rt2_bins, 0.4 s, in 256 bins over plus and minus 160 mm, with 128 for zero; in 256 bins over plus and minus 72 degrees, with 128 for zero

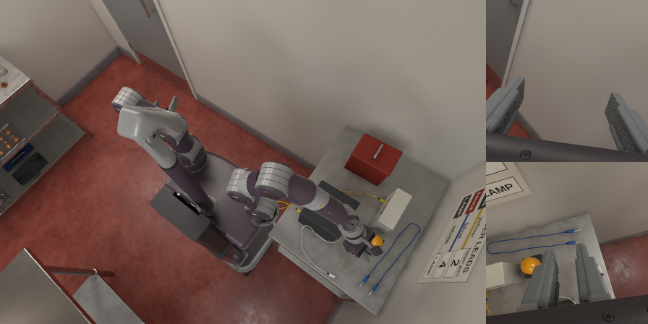R 133 -577 391, -5 -61 -79, -100 8 0, 23. L 197 489 356, 83 50 -25, 56 -78 28, 94. Base. Camera -142 -384 1451, 26 32 -91, 61 -78 -10

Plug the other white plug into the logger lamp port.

0 133 128 127 128 128 128 192 133 128 127 128 128 128 0 191 126 129
